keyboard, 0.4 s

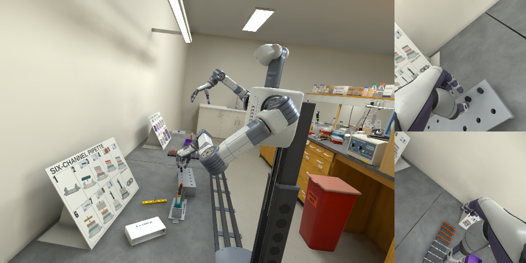R 36 103 1436, 0 100 0, -100 0 -2, 96, tips 15 -12 123, 21 106 124, 4 106 125, -13 107 122, -28 104 102. L -35 470 1123, 0 100 0, 100 0 7, 11, tips 15 -29 125, 15 -65 125, 6 -43 74, -10 -40 66, -21 -39 59. Base. Camera 565, 3 22 98, 99 -12 0

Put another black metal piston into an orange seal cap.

L> a1 f19 k1 e1 x8 thumb 0 -6 0 index 0 5 0
